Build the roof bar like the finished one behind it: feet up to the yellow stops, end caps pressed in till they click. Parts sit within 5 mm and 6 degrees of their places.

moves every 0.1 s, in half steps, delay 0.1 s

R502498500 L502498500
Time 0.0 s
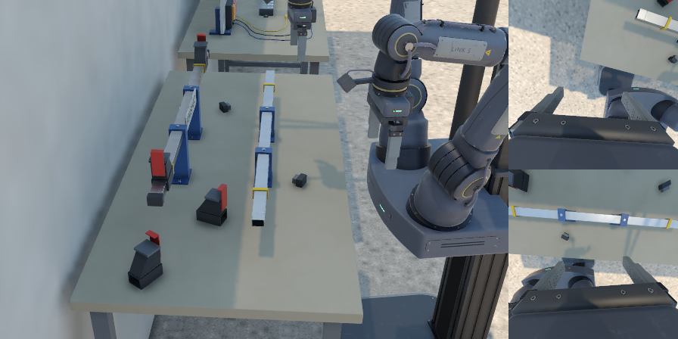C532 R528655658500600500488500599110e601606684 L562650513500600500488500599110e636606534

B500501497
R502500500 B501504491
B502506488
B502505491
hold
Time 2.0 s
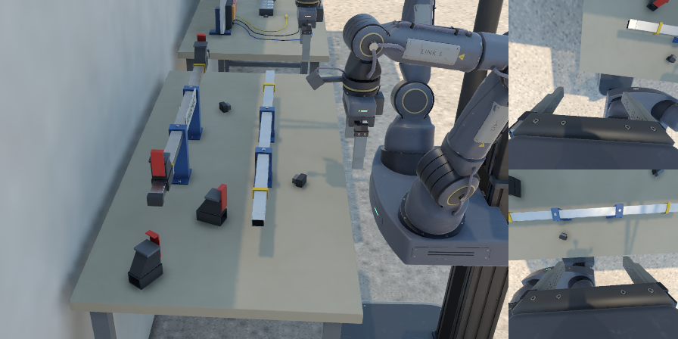C532 R533655661500600500502500600110e609606677 L547650513500600500502500600110e624606524

B503509481
B504509481
B503509482
B503509481
B503509482
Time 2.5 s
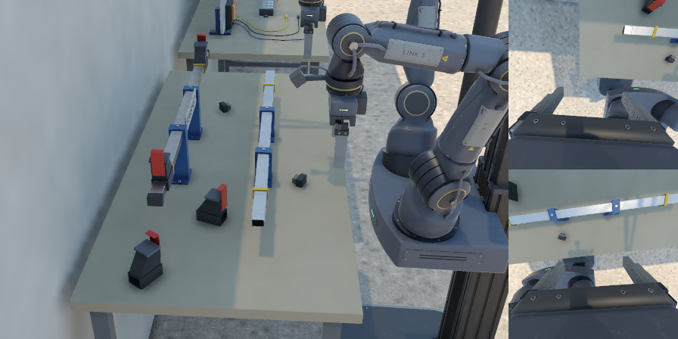C532 R536655663500600500508500600110e612606674 L540650514500600500508500600110e617605520

B503509482
B503509483
B503508483
B502507484
B502507485
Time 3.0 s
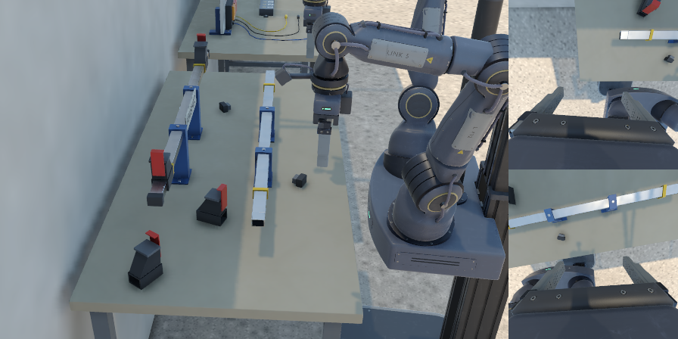C532 R539655663500600500515500599110e616606670 L533650515500600500514500599110e610606516

B502507487
B502506488
B502506489
B502505490
B502504491
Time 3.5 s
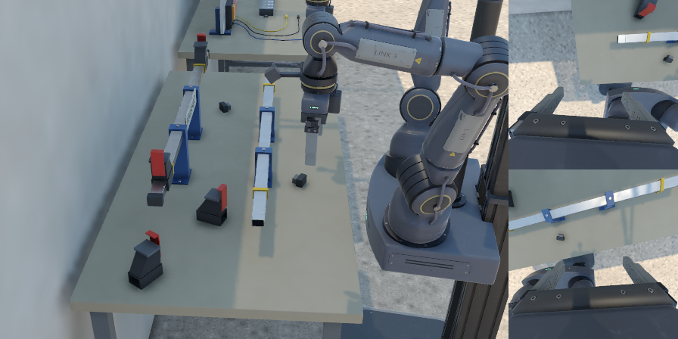C532 R541655664500600500519500598110e618606667 L528650516500600500519500598110e606606513

B501503493
B500503495
B500502496
hold
hold
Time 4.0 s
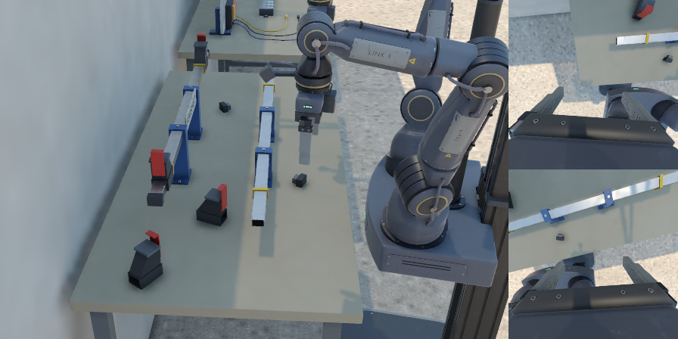C532 R542655664500600500521500598110e619606665 L526650516500600500521500598110e603606512

hold
hold
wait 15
R494506487499488498465 L491506500499508498465
R483514473498474496500 L478516501499516498500
R465528454500456496500 L457530502498530496500
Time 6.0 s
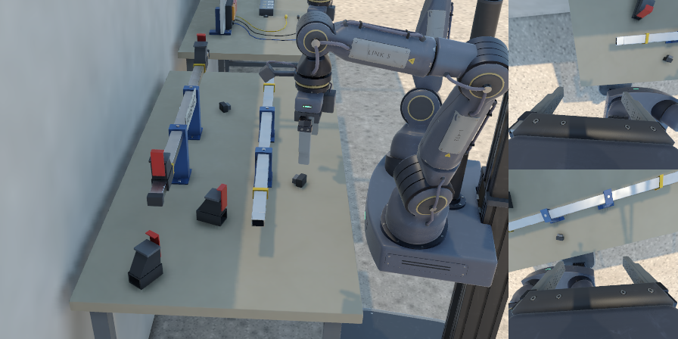C532 R541656664500600500519500598110e619606666 L526650516500600500523500597110e602605512

R452538439500440496500 L439540502498540496500
R441546426500428496500 L426550502498548496500
R439548420501422497500 L419554502499552498500
R438548419501422497500 L419554502499554498500
R438548419501420497500 L419554502499556498500
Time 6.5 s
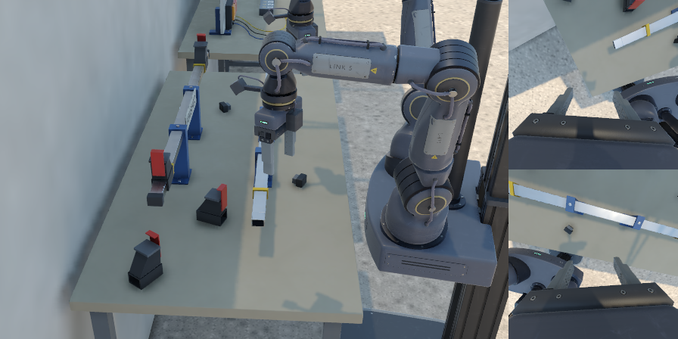C532 R529666648504600502466500594075e601608668 L510661517503600498555500583075e585606510

R438548419501420497500 L419554502497556499500
R438548419504420498500 L420554504497556499500
R436550420504420498500 L418554505497556499500
R434550420504420498500 L418556503497556499500
R434550420503418501500 L418556503496556502500
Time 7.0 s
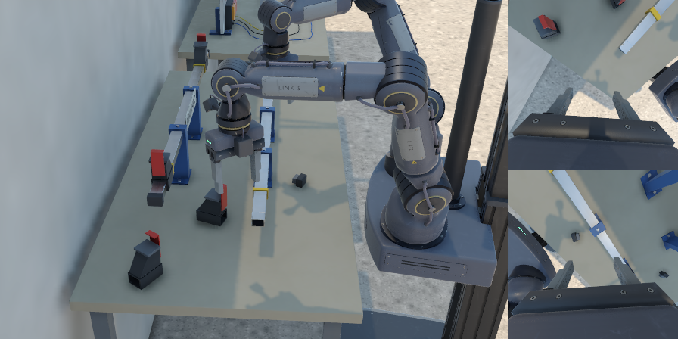C532 R512678627505600508413500549075e576615664 L488675518504600494588499547075e563612509

R436548420503420501500 L418552503496554502500
R435548418503420501500 L418552503496556502500
R434548420505420502500e424558445 L418554503496556502500
R433550419504418503500 L416556504496556502500
R433550419504418503500 L416554504496556502500
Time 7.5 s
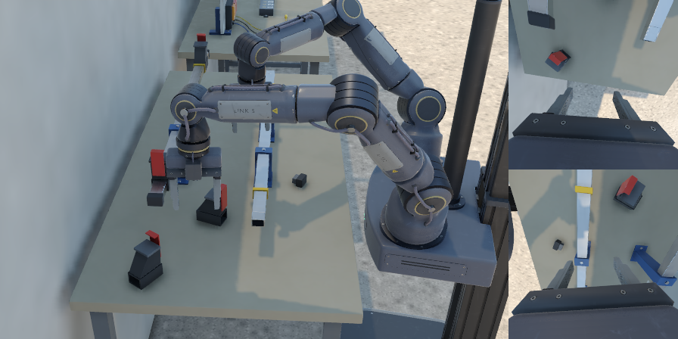C532 R495691606498599512402501480075e555628651 L466690518500600490600500499075e543624510

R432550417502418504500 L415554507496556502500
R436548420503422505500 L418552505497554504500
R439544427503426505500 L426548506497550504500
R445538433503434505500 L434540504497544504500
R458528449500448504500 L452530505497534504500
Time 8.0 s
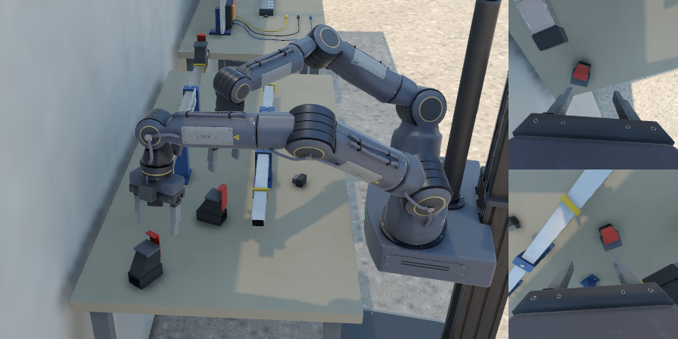C532 R478704585488599510439501421075e541643633 L445704519495599489588500453075e526641514

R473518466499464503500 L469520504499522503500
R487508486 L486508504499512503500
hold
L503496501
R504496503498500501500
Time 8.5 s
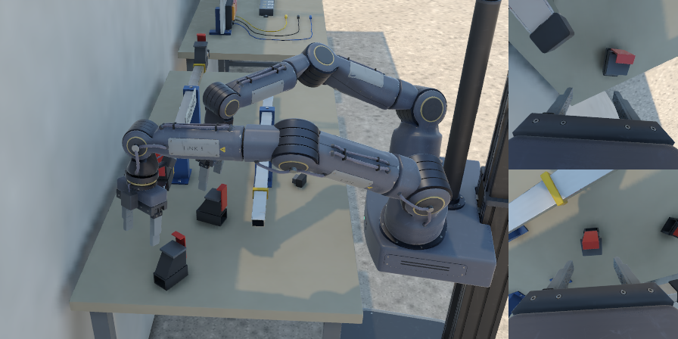C532 R471709577484599507462500407075e539651625 L437709519491599489578500438075e520649517

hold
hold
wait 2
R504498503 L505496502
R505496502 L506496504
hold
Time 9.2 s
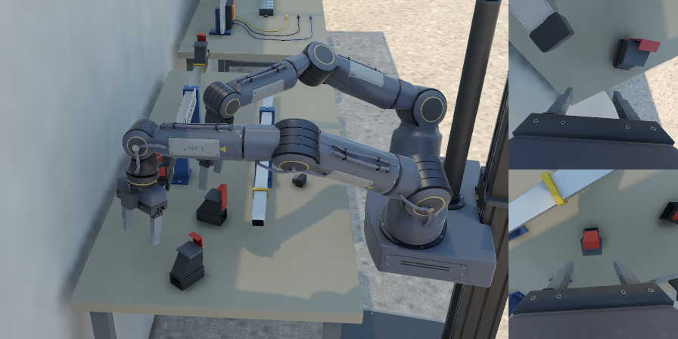C532 R471709577484599506462500407075e539650626 L437709519491599489578500438075e520648517

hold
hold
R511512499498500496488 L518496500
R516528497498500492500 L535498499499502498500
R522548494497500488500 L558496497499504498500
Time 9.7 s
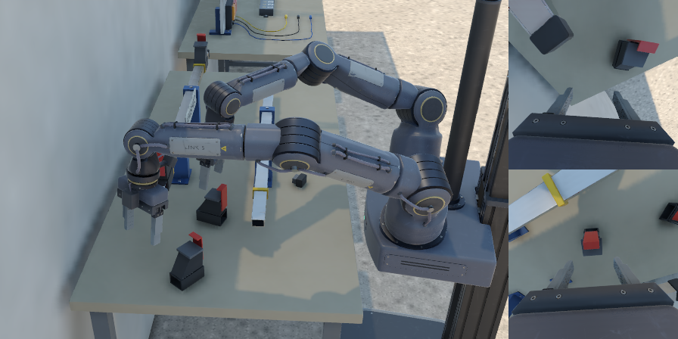C532 R472709577485599506462500407075e539650626 L438709520491599489578500438075e521647516

R522562494495502489500 L576498498500506500500e553444453
R518572496495502489500 L587496497500506500500
R513566499495500489500e482546504 L583498499500506500500
R506552499495500489500 L565498498
R505536502495500489500 L546498499502502499500
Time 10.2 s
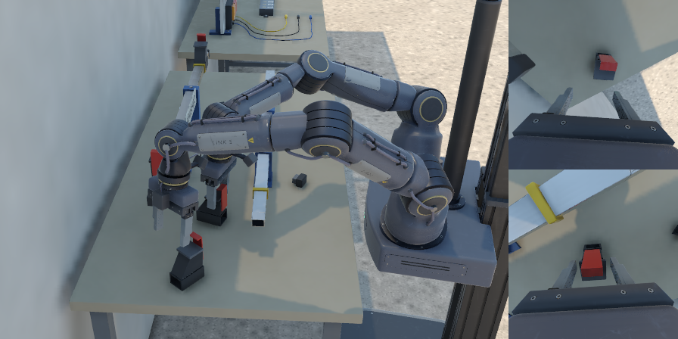C532 R476725575495600503462500408063e535658627 L455709518491599489575500434075e535633507

R504516500 L522498501502502499500
L510498502
hold
R501498502500500500460
R501498502500500500460
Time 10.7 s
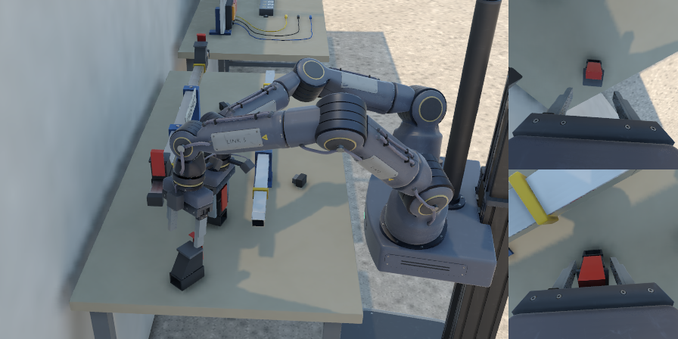C532 R476730575500600500462500408063e534662627 L461709518491599490574500433075e540629505

R503498501500500500460
R504498503500500500460
R504498503500500500490
R504498503500500500490
R503498501500500500490
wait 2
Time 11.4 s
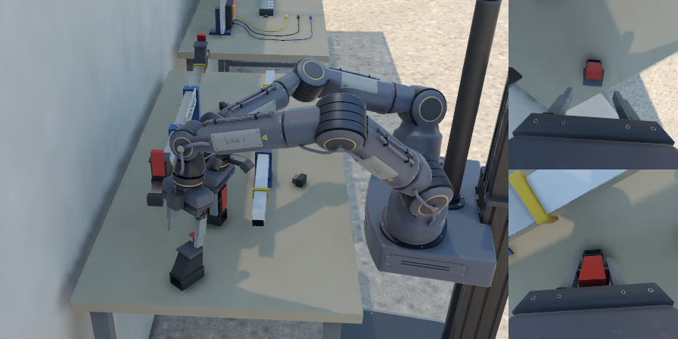C532 R476730575500600500462500408046e534662627 L461709518491599490574500433075e540629505

hold
hold
R504480503500502500500 L501512502
R503460505500508500500 L501528502498500501500
R502434510499526503500 L502548504
R503416516499544503500 L502562504
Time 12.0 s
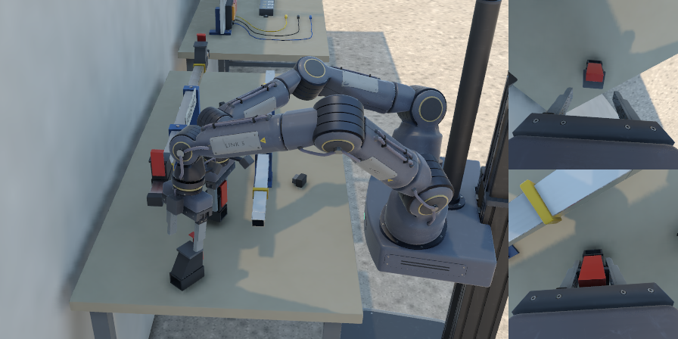C532 R476725575500600501458501409046e535661627 L461713518491599489574500433075e539630505

R504404522500562500500 L504564503
R503400525500570500500 L503560501
R505402524500570500500 L503548501
R506418522500560500500 L503530501500500500460
R504438518500548500500 L503514501500500500460
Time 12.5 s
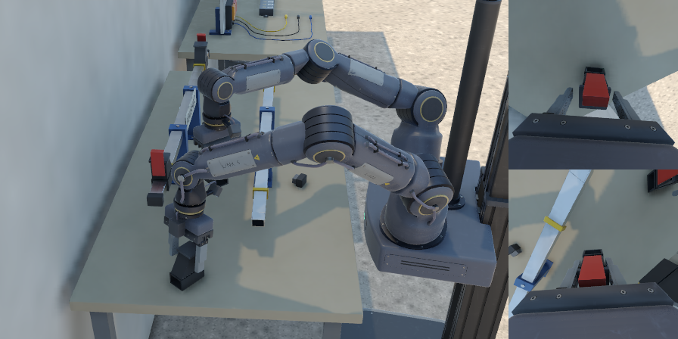C532 R476702581500600500417500445046e539649628 L461728519491599489574500433075e534635504

R503460512500530500500 L503504501500500500460
R503478505500514500500
L503498501500500500460
R504498503500500500500 L504496503500500500460
L504496503500500500490
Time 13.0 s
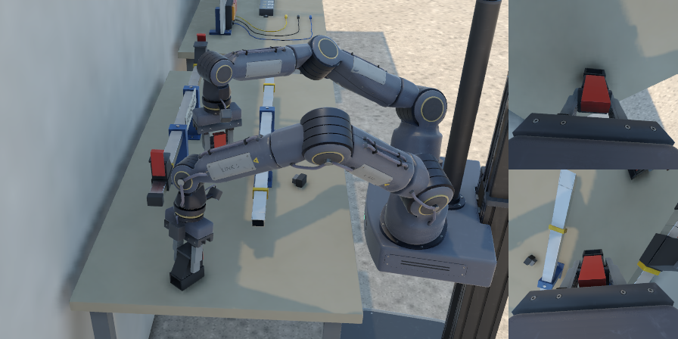C532 R476694582500600500408500461046e541646626 L461729518491599489574499433046e534636504

L504496503500500500490
L501496502500500500490
hold
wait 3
L503482501501498502500
L503464501501494502500
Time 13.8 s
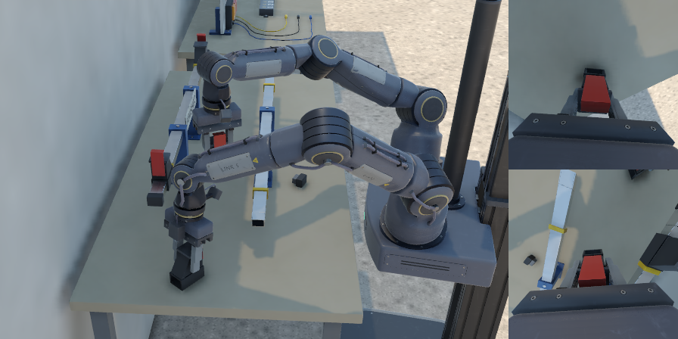C532 R476695583500600500408500461046e541646627 L461729519491599489574499433046e534636504

L504442500498476501500
L504428503498458501500
L503414501500438500500
L504410500500426500500
L504418500500428500500
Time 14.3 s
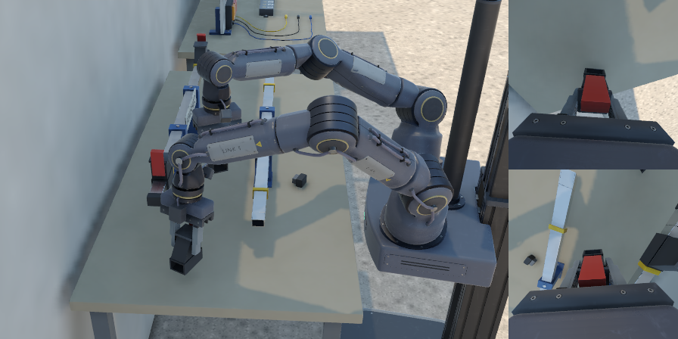C532 R476695583500600500408500461046e541646627 L461715518494599487590500456046e537631507

L505430502500438500500
L505448502500456500500
L504464500500472500500
L503482501499486498500
hold
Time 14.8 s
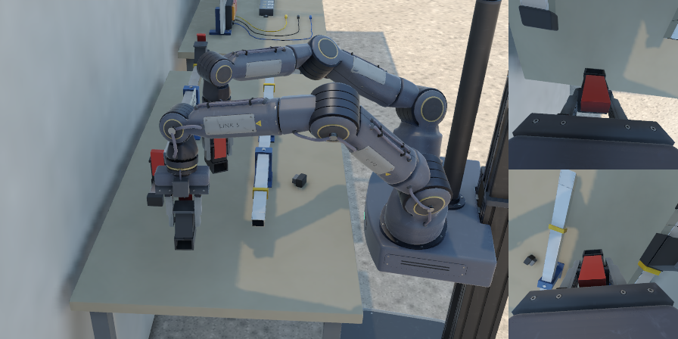C532 R476695583500600500408500461046e541646627 L462699518501599486600500503046e538628512

hold
hold
B500499500
B499493503
B498481508
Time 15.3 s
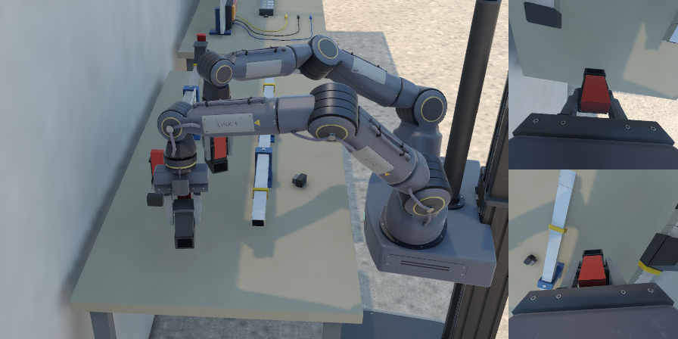C532 R476695583500600500408500461046e541646627 L461699518502599486600499505046e537628513

B497467513
B497454518
B496445522
B495437525
B495434527
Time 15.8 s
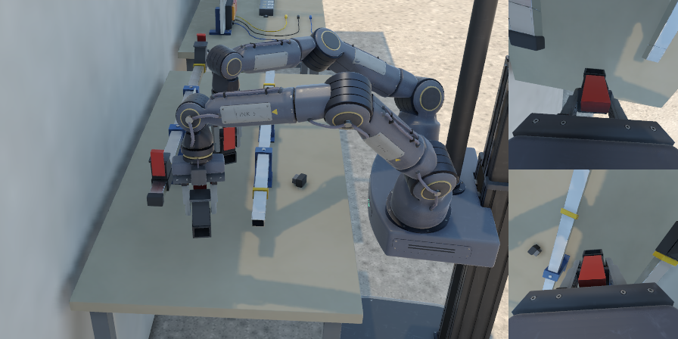C532 R482695594500600500410500456046e543646640 L471699529502599486599499511046e546628526

B496435526
B496437525
B496446521
B496454518
B497468513
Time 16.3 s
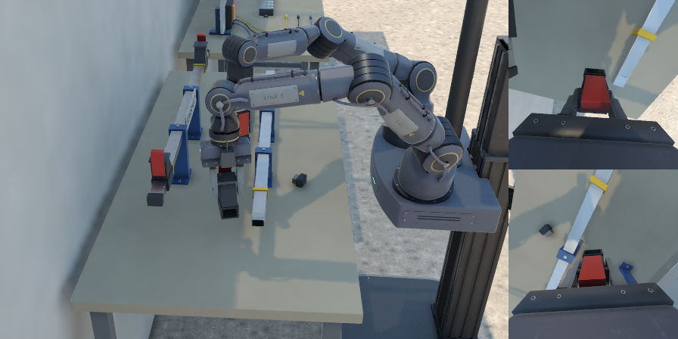C532 R490695613500600500414500449046e547646664 L485699547504599486598499519046e559628550

B498480508
hold
hold
hold
hold
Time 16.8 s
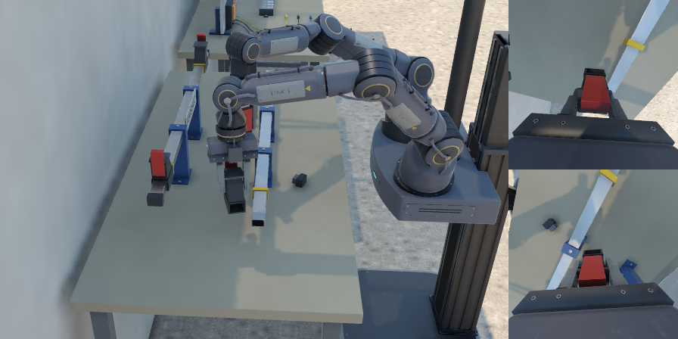C532 R491695617500600500415500447046e548646671 L487699551504599486598499521046e563628557

hold
R506496521500510500500 L504496501500494500500
R507496540500522500500 L505498496500486500500
R511494570500538500500 L506498492500478500500
R515494591500550500500 L507498490501470502500
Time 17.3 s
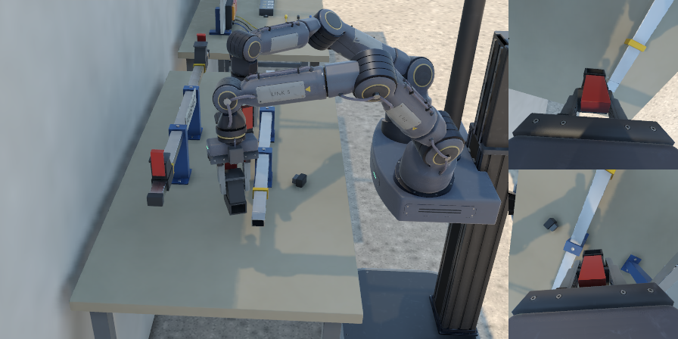C532 R492695621500600500410500456046e548644675 L488699550505599487596499527046e563628557

R516496608500560500500 L510498485501460502500
R517500614500566500500 L512500482500452500500
R518502615499568498500 L513500480499448498500
R518502617499570498500 L513500480500446500500
R518504615502568499500e536474575 L513500480498444501500
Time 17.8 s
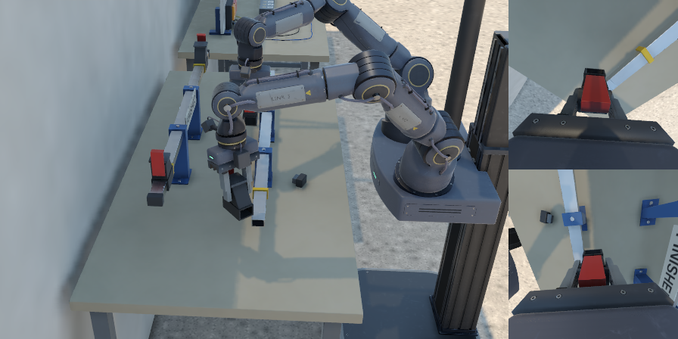C532 R496695649500600500400500510046e554633699 L490700545509599490579499562046e562629557

R518504617502570499500 L513502480500442500500
R517504614500566500500 L511502480500444500500
R516502616500566500500 L512504476500444500500
R517502614500564500500 L511502474500446500500
R516500618500564500500 L512504470500444500500
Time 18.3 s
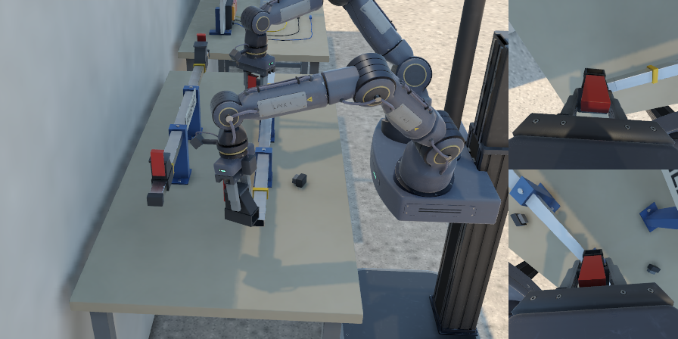C532 R499697678500600500424500564046e565625717 L492701540513599495539499592046e561630556

R516498616500562500500 L510504470498444501500
R515496614502560499500 L511506472498444501500
R516496616502560499500 L509506474500444500500
R516494618500560500500 L512506476500442500500
R516494616500560500500 L511506480500444500500
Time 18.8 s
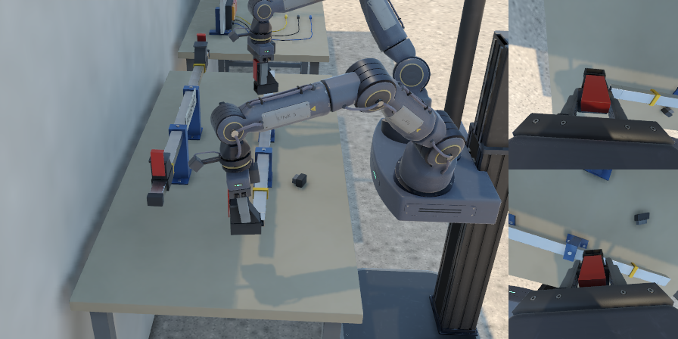C532 R503697707500600500468500595046e576621726 L494703532514599502490499600046e561633554

R516494616500560500500 L512506482500444500500
R514494617500560500500e516506527 L510508485501444502500
R513494615500558500500 L511508487500444500500
R516496616502560499500 L512508490500444500500
R515496612502558499500 L510508497500444500500
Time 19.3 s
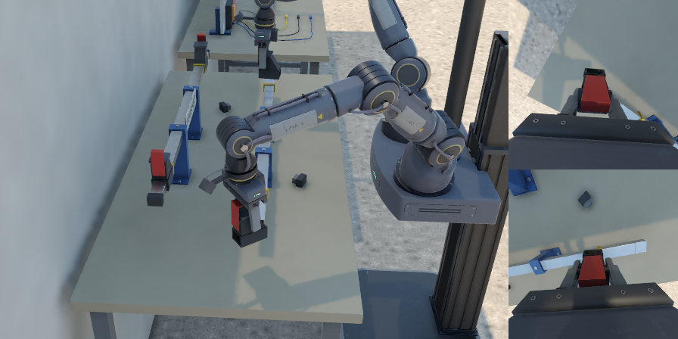C532 R506696737500600499521501598046e583620732 L497706528511599509443499582046e562633552

R515496614500560500500 L512508497498444501500
R516498616500562500500 L510508499500444500500
R516504616500564500500 L511508501500444500500
R515506612500564500500 L509508504500444500500
R515514612500568500500 L510508506500446500500
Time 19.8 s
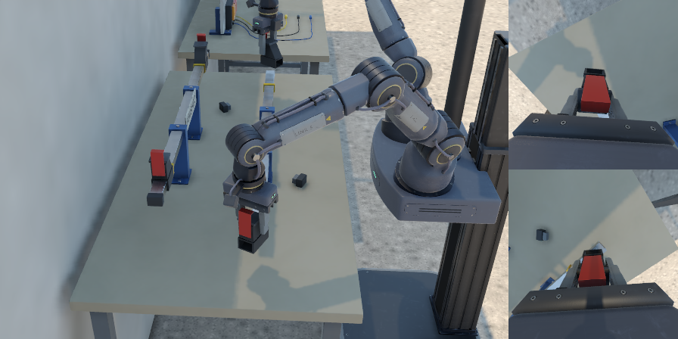C532 R509696766500600499569501572046e582624738 L499709528506599513411500545046e564631551

R517522612502574499500 L508508508500450500500
R516540601502578499500 L509506510500458500500
R514552581500578500500 L508504512500466500500
R510558545500566500500 L508502512500478500500
R507552510502550501500 L504500515500488500500
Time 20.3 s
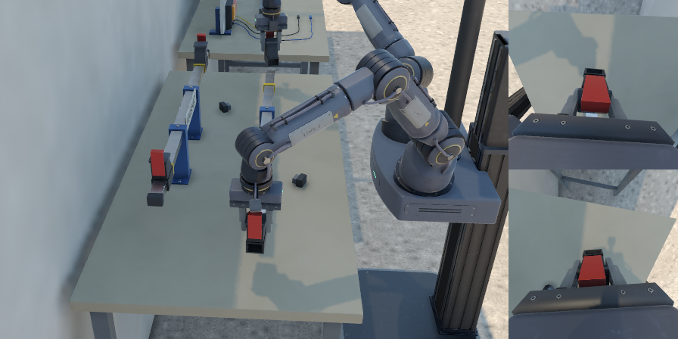C532 R512706791500600499599500514046e576636745 L501711530501599514400500508046e567627553

R504532484502528501500 L502498514
R501510475 L504498513
R501498481500502500500
Re501502504
R501498498498500501500
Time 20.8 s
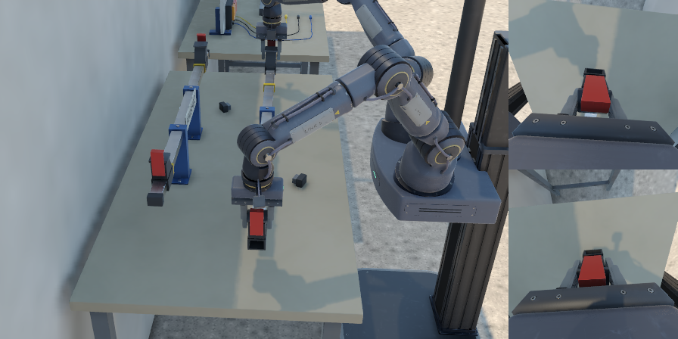C532 R513712789500600501600500496046e576635744 L501711533500599514400500505046e568626555

hold
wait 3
L501498498
R501496498
hold
hold
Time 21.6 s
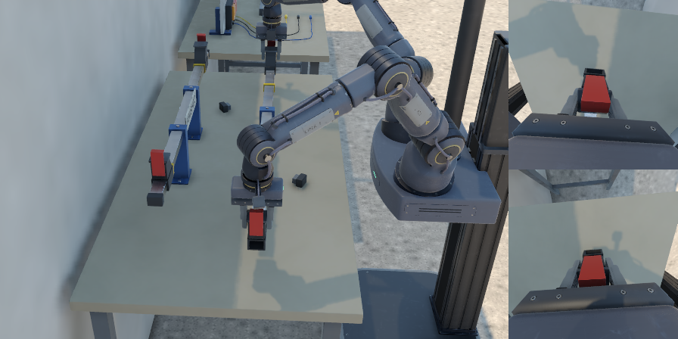C532 R513712788499600500600501496046e576636745 L501712533500599514400500505046e568626554

hold
R503498487 L502498506
R504498476 L503500512
R504498476 L504498513
R504496484 L503498512e503498497
